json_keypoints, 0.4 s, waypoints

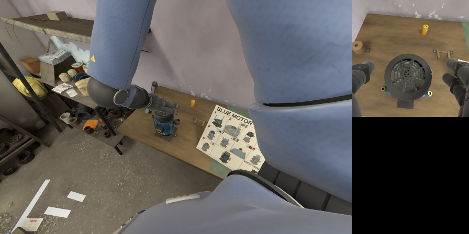R 589 -123 265, 50 -46 -73, -68 -73 0, 128, tips 0 -76 176, 15 74 178, -15 74 178. Base. Head -20 49. Camera 128 -29 709, 62 -22 -76, -34 -94 0
{"arm": {"points": [529.7, -67.9, 353.3, 639.8, -69.3, 265.3, 538.8, -177.3, 264.8], "thumb": [0.0, -76.3, 176.3], "index": [15.2, 74.4, 178.4], "middle": [-15.2, 73.8, 178.4]}, "base": [0.0, 0.0, 0.000], "head": [-0.345, 0.854]}

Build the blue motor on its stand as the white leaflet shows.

{"arm": {"points": [531.1, -67.3, 357.6, 641.6, -68.5, 269.7, 539.8, -177.2, 269.4], "thumb": [0.0, -77.3, 176.1], "index": [15.2, 75.0, 178.3], "middle": [-15.2, 74.4, 178.3]}, "head": [-0.343, 0.853]}
